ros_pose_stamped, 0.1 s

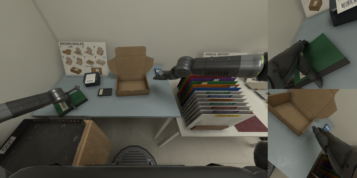R 473 -191 141, -16 -3 -99, 96 23 -16, 30, tips 56 104 74, 26 144 97, 4 153 102, -18 145 97, -39 119 90. L 442 474 4, 0 0 -100, -72 -69 0, 96, tips 15 32 110, 21 -126 110, 4 -126 112, -13 -125 110, -28 -118 91. Base. Head 0 49. Camera 71 1 586, 66 0 -75, 0 -100 0
right_pose: {position: {x: 0.4731, y: -0.1906, z: 0.1409}, orientation: {x: -0.617, y: -0.783, z: 0.061, w: 0.054}}
right_gripper: {position: 0.0297}
right_thumb: {thumb_x: 0.0555, thumb_y: 0.1037, thumb_z: 0.0745}
right_index: {index_x: 0.0265, index_y: 0.1436, index_z: 0.0971}
right_middle: {middle_x: 0.0044, middle_y: 0.1534, middle_z: 0.1020}
right_ring: {ring_x: -0.0177, ring_y: 0.1449, ring_z: 0.0974}
right_little: {little_x: -0.0393, little_y: 0.1191, little_z: 0.0899}
left_pose: {position: {x: 0.4424, y: 0.4744, z: 0.0042}, orientation: {x: 0.920, y: -0.391, z: -0.001, w: 0.001}}
left_gripper: {position: 0.0960}
left_thumb: {thumb_x: 0.0152, thumb_y: 0.0324, thumb_z: 0.1100}
left_index: {index_x: 0.0210, index_y: -0.1264, index_z: 0.1098}
left_middle: {middle_x: 0.0038, middle_y: -0.1260, middle_z: 0.1117}
left_ring: {ring_x: -0.0126, ring_y: -0.1249, ring_z: 0.1098}
left_little: {little_x: -0.0284, little_y: -0.1181, little_z: 0.0913}
base: {forward: 0.0000, left: 0.0000, turn_left: 0.000}
head: {pan: 0.001, tilt: 0.851}

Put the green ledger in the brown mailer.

right_pose: {position: {x: 0.4737, y: -0.1968, z: 0.1411}, orientation: {x: -0.640, y: -0.763, z: 0.069, w: 0.060}}
right_gripper: {position: 0.0298}
right_thumb: {thumb_x: 0.0552, thumb_y: 0.1038, thumb_z: 0.0748}
right_index: {index_x: 0.0264, index_y: 0.1437, index_z: 0.0969}
right_middle: {middle_x: 0.0043, middle_y: 0.1534, middle_z: 0.1019}
right_ring: {ring_x: -0.0174, ring_y: 0.1442, ring_z: 0.0979}
right_little: {little_x: -0.0394, little_y: 0.1212, little_z: 0.0872}
left_pose: {position: {x: 0.4252, y: 0.4421, z: 0.0029}, orientation: {x: 0.848, y: -0.530, z: -0.002, w: 0.001}}
left_thumb: {thumb_x: 0.0137, thumb_y: 0.0295, thumb_z: 0.1118}
left_index: {index_x: 0.0214, index_y: -0.1244, index_z: 0.1111}
left_middle: {middle_x: 0.0038, middle_y: -0.1255, middle_z: 0.1119}
left_ring: {ring_x: -0.0116, ring_y: -0.1219, ring_z: 0.1118}
left_little: {little_x: -0.0284, little_y: -0.1171, little_z: 0.0923}
